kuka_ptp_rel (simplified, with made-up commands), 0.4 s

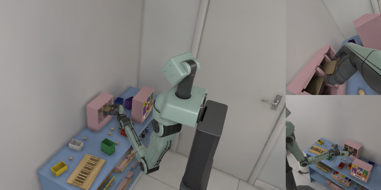R joints 41 8 95 -6 -29 84, 622 -426 165, 94 -8 -33, -9 -100 0, 47, tips 19 11 149, 19 101 150, 8 53 89, -14 49 80. Torso joints 666. Base. Camera -113 918 1375, 27 -77 -57, -92 -38 8

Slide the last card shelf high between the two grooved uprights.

PTP_REL {A1 1.68, A2 -2.99, A3 3.69, A4 3.90, A5 -0.59, A6 -3.96}
GRIP(47.5)
